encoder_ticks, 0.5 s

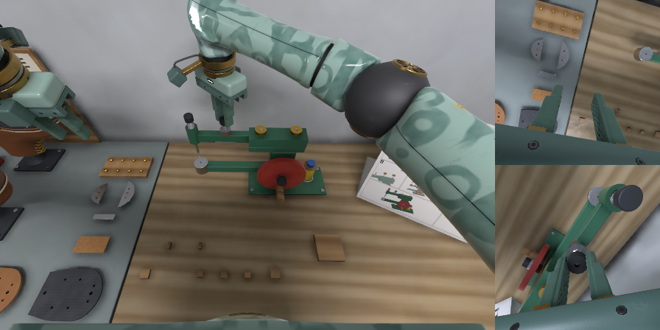R joints 91 -7 -76 52 120 -122 -35, 533 56 268, 0 0 -100, 70 71 0, 22. L joints 105 72 -87 120 126 -110 83, 428 336 322, 21 0 -98, 0 -100 0, 37. Torso joints 375. Base. Head 0 52. Camera 128 0 605, 61 0 -79, 0 -100 0
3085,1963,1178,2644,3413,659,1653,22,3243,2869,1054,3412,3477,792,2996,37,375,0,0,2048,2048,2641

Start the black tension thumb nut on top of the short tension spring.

3140,1967,1065,2639,3481,748,2317,13,3242,2870,1054,3411,3477,792,2995,37,375,0,0,2048,2048,2641
